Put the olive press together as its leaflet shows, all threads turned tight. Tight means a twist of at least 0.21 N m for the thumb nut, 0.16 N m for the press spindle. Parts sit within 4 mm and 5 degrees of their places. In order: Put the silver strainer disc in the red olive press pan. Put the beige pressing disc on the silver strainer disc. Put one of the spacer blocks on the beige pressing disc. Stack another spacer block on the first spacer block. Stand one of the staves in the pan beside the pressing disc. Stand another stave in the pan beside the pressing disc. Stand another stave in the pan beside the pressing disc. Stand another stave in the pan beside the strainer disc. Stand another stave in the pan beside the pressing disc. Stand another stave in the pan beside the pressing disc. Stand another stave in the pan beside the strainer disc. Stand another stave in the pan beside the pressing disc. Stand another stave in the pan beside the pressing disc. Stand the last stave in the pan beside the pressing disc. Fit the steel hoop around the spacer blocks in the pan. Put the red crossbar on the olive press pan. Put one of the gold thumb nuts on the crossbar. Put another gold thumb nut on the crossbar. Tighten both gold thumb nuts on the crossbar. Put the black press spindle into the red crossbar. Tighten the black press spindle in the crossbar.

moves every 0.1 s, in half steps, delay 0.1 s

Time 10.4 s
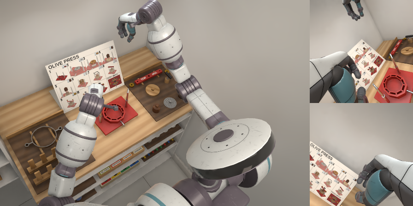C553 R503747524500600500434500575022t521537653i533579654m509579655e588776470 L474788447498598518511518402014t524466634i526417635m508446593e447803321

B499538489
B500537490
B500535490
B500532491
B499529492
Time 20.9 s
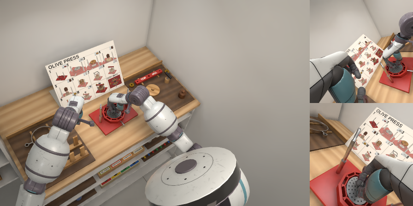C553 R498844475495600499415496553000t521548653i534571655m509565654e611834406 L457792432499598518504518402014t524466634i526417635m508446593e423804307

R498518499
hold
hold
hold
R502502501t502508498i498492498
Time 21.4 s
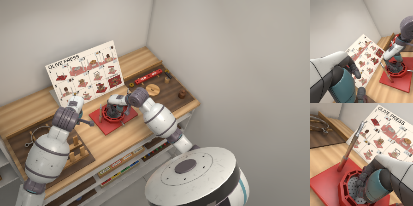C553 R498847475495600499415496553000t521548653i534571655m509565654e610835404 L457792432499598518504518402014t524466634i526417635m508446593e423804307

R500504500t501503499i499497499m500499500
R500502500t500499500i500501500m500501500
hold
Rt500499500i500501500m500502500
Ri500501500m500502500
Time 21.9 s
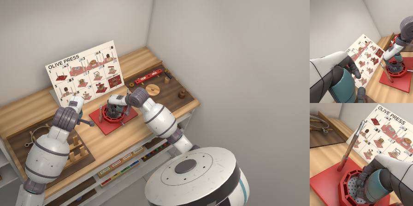C553 R498847475495600499415496553003t521546653i534573655m508566654e610835404 L457792432499598518504518402014t524466634i526417635m508446593e423804307

R500498500t500497500i500503500m500504501
R500490500t500499500i500501500
R503470504500498500500t500496500i499504499m500507501
R506450507500496500500t500493500i499506499m500513500
R518442518500492500500t500490500i499509499m500513500
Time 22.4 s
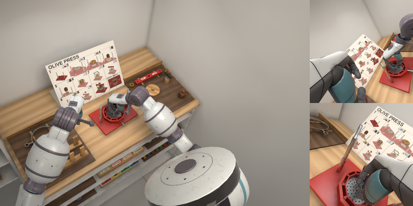C553 R498842476495600499415496552013t521542653i534578654m508573655e610833407 L457792432499598518504518402014t524466634i526417635m508446593e423804307

R529448527501490498500t500488500i500510500m501512500
R540458537501488498500t500488500i500510500m501510500
R542468542498488499500t500488500i500511500m500511500
R547474546498488499500t500488500i500511500m500511500
R547478546500488500500t500488500i500511500m500512500
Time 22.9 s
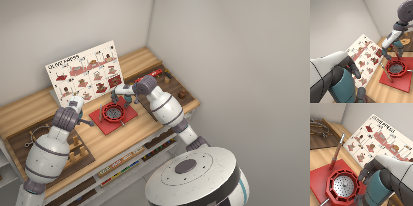C553 R508831485496600498410497543048t521525653i533594654m509592655e616826415 L457792432499598518504518402014t524466634i526417635m508446593e423804307

R548482547501488498500t500488500i500511500m500511500
R548484547501488498500t501488500i500511500m500511500
R548490547500488500500t501488500i500511500m500511500e517478519
R550496548500488500500t500488500i500511500m500511500e516480517
R550498548501488498500t500488500i500511500m500512500
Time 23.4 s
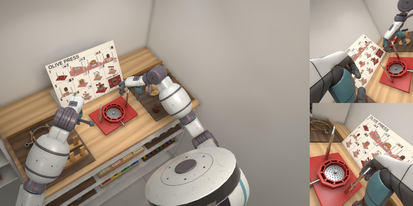C553 R521828497497600499406497533083t521507653i534611654m509609655e622820421 L457792432499598518504518402014t524466634i526417635m508446593e423804307

R550498548501488498500t500489500i500510500m500511500
R550502548501488498500t500493500i500506500m500507500
R550506548500488500500i500502500
R550508548500488500500
R550510548501488498500
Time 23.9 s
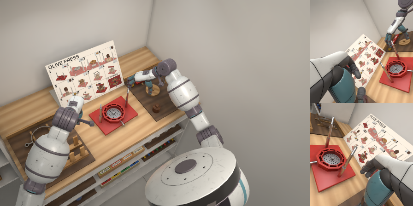C553 R534829509497600499402498522103t521496653i534620655m509619655e626813425 L457792432499598518504518402014t524466634i526417635m508446593e423804307

R548512547501488498500
R549514546501488498500
R550516544501488498500
R550520544501488498500
R546528542501488498500
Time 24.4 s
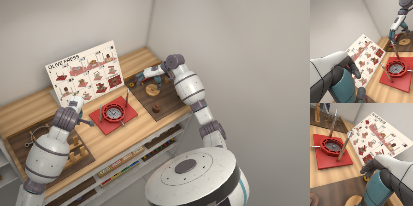C553 R547833521499600499401499511103t521496653i534620655m509620655e628807430 L457792432499598518504518402014t524466634i526417635m508446593e423804307

R540536537501490498500
R527544526503492499500
R515548514503494499500
R505532504
hold
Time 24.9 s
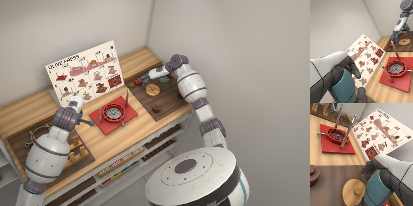C553 R554843527499600500400499504103t521496653i534620655m509620655e628806431 L457792432499598518504518402014t524466634i526417635m508446593e423805307

R500500500500500500500
hold
hold
R500512500
R500526500501500498500t500502500i500498500m500499500
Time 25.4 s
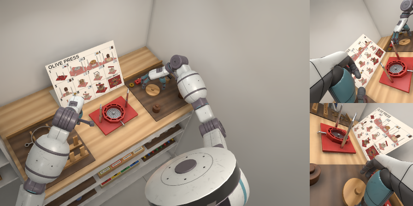C553 R554844527499600500400499504103t521496653i534620655m509620655e627806431 L457792432499598518504518402014t524466634i526417635m508446593e423804307

R500536500t500505500i500495500m500495500
R500532500i500495500
R500520500500500500500t500505500i500495500m500495500
R500508500t500505500i500495500m500495500
Rt500505500i500495500m500495500
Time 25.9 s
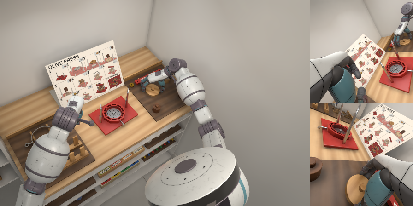C553 R554850527500600500400500504090t521502653i534613655m509613655e627808430 L457792432499598518504518402014t524466634i526417635m508446593e423804307

Rt500505500i500495500m500495500
Rt500501500i500499500m500499500
Rt500506501i500497501m500498500
Rt500512501i500495501m500495500
Rt500516500i500493500m500494499
Rm500493499
Ri499493500
R500500500t501513500
hold
R500496500
R498470499
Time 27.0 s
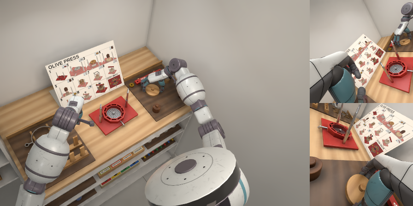C553 R554850527500600500400500504085t521505653i534611655m509611654e627808430 L457792432499598518504518402014t524466634i526417635m508446593e423804307

R497440496500502500500
R494410495500506500500
R492400489500508500500
R484394483500510500500
R476396475498510499500e498486510
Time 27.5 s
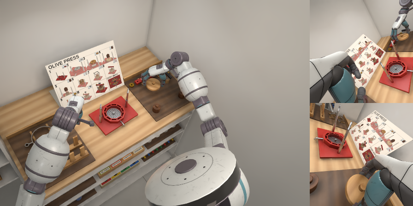C553 R552829525500600501400500509085t521505653i534611655m509611654e630803432 L457792432499598518504518402014t524466634i526417635m508446593e423804307

R463404465497512501500
R453412455497512501500
R442430444500514500500
R435442436500514500500
R430456429499512502500
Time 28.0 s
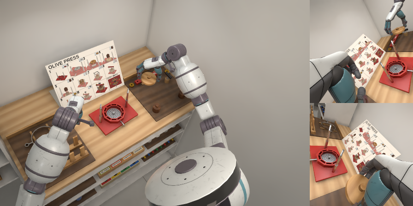C553 R539808513500600500402500521085t521505653i534611655m509611654e627803433 L457792432499598518504518402014t524466634i526417635m508446593e423804307

R426462427499512502500
R422472426497512501500
R420476426498514499500
R417484427500512500500e451522492
R417488427499512502500e447524490
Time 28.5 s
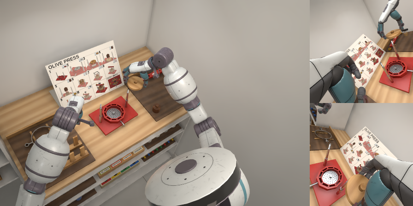C553 R519800494500600500405500532085t522505653i534611655m509611654e618808432 L457792432499598518504518402014t524466634i526417635m508446593e423804307

R419504428499512502500e449528487
R424520435500510500500e455528483
R437546446500506500500
R453566460
R468592469
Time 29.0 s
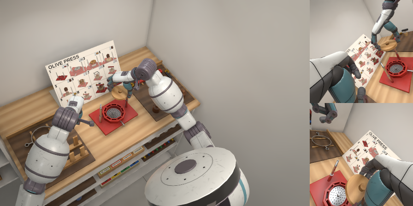C553 R501808478500600499408500539085t522505653i534611655m509611654e608816427 L457792432499598518504518402014t524466634i526417635m508446593e423804307

R478604481499500502500
R486606487
R491604491
R495588496
R497566496
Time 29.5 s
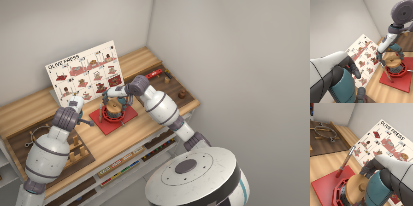C553 R497834475499600499408500539085t522505653i534611655m509611654e611825417 L457792432499598518504518402014t524466634i526417635m508446593e423804307

R500536500
hold
R500500500
hold
R501502498
R500512500
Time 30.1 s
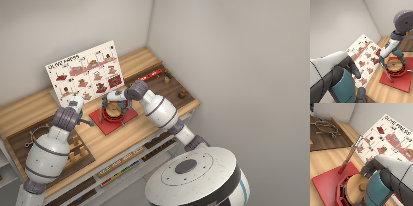C553 R497839475499600499408500539085t522505653i534611655m509611654e612826415 L457792432499598518504518402014t524466634i526417635m508446593e423804307

R500520500500502500500
R500516500
R500506500
hold
hold
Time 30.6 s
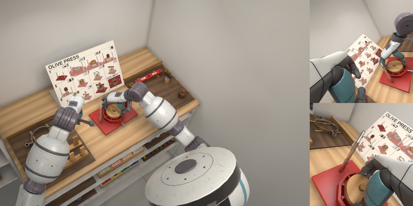C553 R497842475499600499408500540085t522505653i534611655m509611654e613827414 L457792432499598518504518402014t524466634i526417635m508446593e423804307

Rt500510500i499495500m500495500
R500502500t500503500i500498500m500498500
Rt500499500i500501500m500501500
hold
Ri500501500m500501500
Rt500499500i500501500m500501500
R500498500t500497500i500504500m500503500
R500490500t500501500i500498500m500498500
R502470501t500501500i500493500m500494500
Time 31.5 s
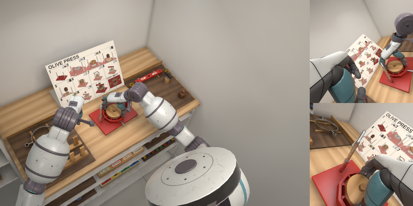C553 R497842475499600499408500540092t521502653i534614655m509614654e613827414 L457792432499598518504518402014t524466634i526417635m508446593e423804307

R509450500t500501500i500489500m500490500e494490513
R527444495500502500500i500489500m500489500
R549452490t500504500i500499500m500499500
R575460487500504500500t500511500i500498500m500499500
R591466486500506500500t500503500i500498500m500498500
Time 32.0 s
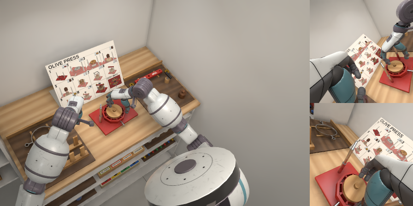C553 R506829473499600500409499541077t521506653i534604655m509605654e619825415 L457792432499598518504518402014t524466634i526417635m508446593e423804307

R601474488498508499500t500504500i500495500m500495500
R605478494499506497500t500504500m500495500
R603484507499506497500
R601490519498506499500t500505500e577486479
R598498536498506499500t500505500
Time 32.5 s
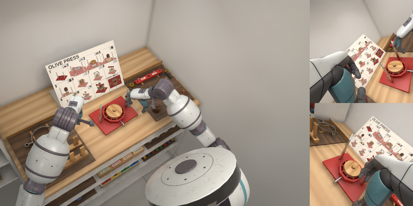C553 R532824473499600500412500547065t522513653i534599655m509599654e641822410 L457792432499598518504518402014t524466634i526417635m508446593e423804307

R593502546500506500500i500497500m500497500
R588506557501508498500t500501500i500499500m500499500
R583514559499508497500t500501500
R571522556501506498500i500501500m500501500e529490490
R556530546501504498500i500501500m500501500
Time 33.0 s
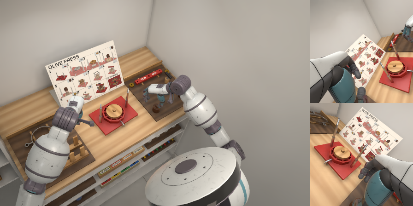C553 R555827486500600499415500552061t522516653i534598655m509598654e654818406 L457792432499598518504518402014t524466634i526417635m508446593e423804307

R535540530500504500500
R517542515
R505530503
R500512500
hold
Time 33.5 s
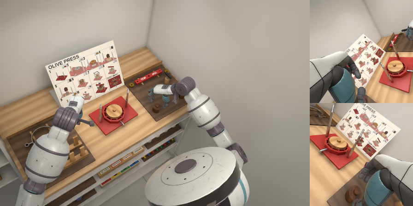C553 R560834490499600499415500553061t522517653i534598655m509599654e656819403 L457792432499598518504518402014t524466634i526417635m508446593e423804307

hold
R500516500501500498500
R501532503t500502500i500498500m500498500
R501540503t500505500i500495500m500495500
R499534502
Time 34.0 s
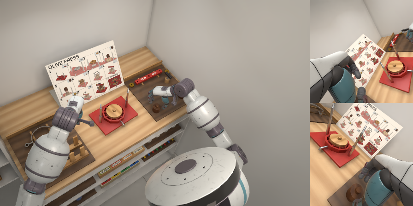C553 R560840491500600500415501553058t522518653i534597655m509597654e656820401 L457792432499598518504518402014t524466634i526417635m508446593e423805307

R498532499t500505500i500495500m500495500
R501530498t500504500i500495500m500495500
R501520498t500504500i500495500m500495500
R500508500t500504500i500495500m500495500
Rt500504500i500495500m500495500
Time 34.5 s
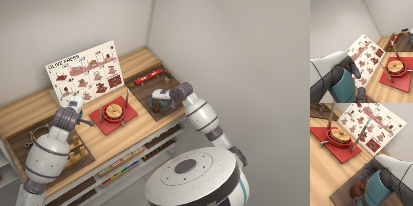C553 R560846490500600500415500553044t522524653i534589655m509589654e656822399 L457792432499598518504518402014t524466634i526417635m508446593e423804307

Rt500499500i500495500m500495500
Rt500502500i500499500m500499500
Rt500510498i499497499m500497499
Rt501518497i499495499m500495498
Rt501519496i499492498m500493497
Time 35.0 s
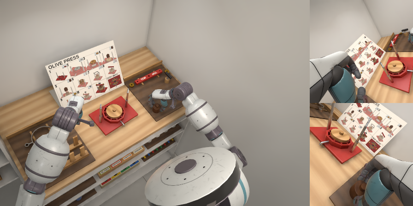C553 R560846490500600500415500553040t522526653i534587655m509587655e656822399 L457792432499598518504518402014t524466634i526417635m508446593e423804307

Rt501518496i499490498m500491497
hold
R500496500
R496478498
R491456496
R473444483e485496517
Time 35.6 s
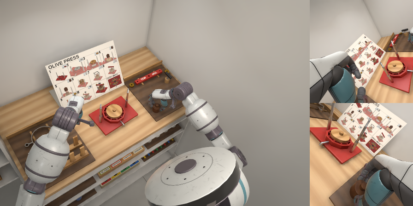C553 R559843490500600500415500553039t522527653i534587655m509587654e656821401 L457792432499598518504518402014t524466634i526417635m508446593e423804307

R452444471
R432450457
R422454450
R418458448499500502500
R415460451e441514521
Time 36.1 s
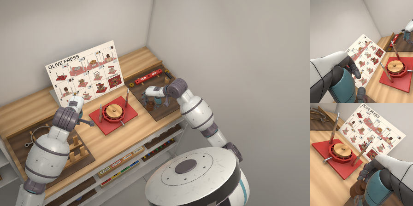C553 R544829481500600500415500553039t522527653i534586655m509587654e647822407 L457792432499598518504518402014t524466634i526417635m508446593e423804307

R412464456e432514523
R407466463e423512528
R404472474
R399480485
R397486502
